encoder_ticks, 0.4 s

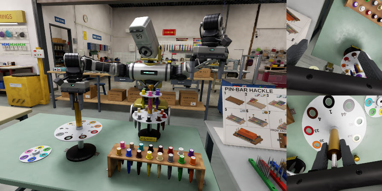R joints 103 34 -96 60 -82 97 -158, 567 -268 239, 0 0 -100, 6 -100 0, 25. L joints 130 40 -110 68 -65 107 -139, 490 290 395, 0 0 -100, 23 -97 0, 110. Torso joints 365. Base. Camera 1170 133 477, -95 -15 -26, -16 99 2
3216,2437,958,2728,1120,3148,252,25,3527,2501,801,2826,1312,3270,461,110,365,0,0,2048

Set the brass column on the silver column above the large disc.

3212,2438,957,2729,1119,3144,251,19,3526,2500,801,2825,1312,3270,461,110,365,0,0,2048
